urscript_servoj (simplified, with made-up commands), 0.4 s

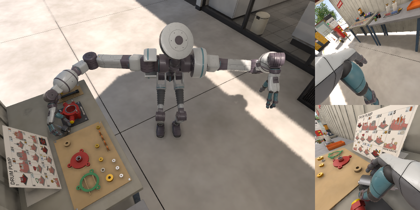R joints 140 106 -104 80 128 -51 -1, 564 -811 36, 28 58 -76, 90 -44 0, 70, tips 26 17 154, 33 107 155, 9 107 155. L joints 8 78 71 118 88 -97 17, 508 569 259, 0 0 -100, -100 0 0, 119, tips 21 14 152, 30 -130 154, 6 -130 154. Torso joints 273. Base. Camera 1400 -158 1230, -66 1 -75, 2 100 0
right: servoj([2.4388, 1.8483, -1.8225, 1.3935, 2.2351, -0.8905, -0.0227])
right: rq_move(105)
right: set_thumb([0.026, 0.017, 0.154])
right: set_index([0.033, 0.107, 0.155])
right: set_middle([0.009, 0.107, 0.155])
left: servoj([0.1470, 1.3678, 1.2368, 2.0659, 1.5397, -1.6925, 0.3046])
left: rq_move(0)
left: set_thumb([0.021, 0.014, 0.152])
left: set_index([0.030, -0.130, 0.154])
left: set_middle([0.006, -0.130, 0.154])
set_torso([0.273])
set_base([0.000, 0.000, 0.0000])

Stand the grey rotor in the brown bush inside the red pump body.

right: servoj([2.4414, 1.8655, -1.8427, 1.4226, 2.2372, -0.8461, -0.0376])
right: rq_move(92)
right: set_thumb([0.019, 0.014, 0.153])
right: set_index([0.033, 0.106, 0.155])
right: set_middle([0.009, 0.105, 0.155])
left: servoj([0.1477, 1.3688, 1.2378, 2.0663, 1.5405, -1.6937, 0.3056])
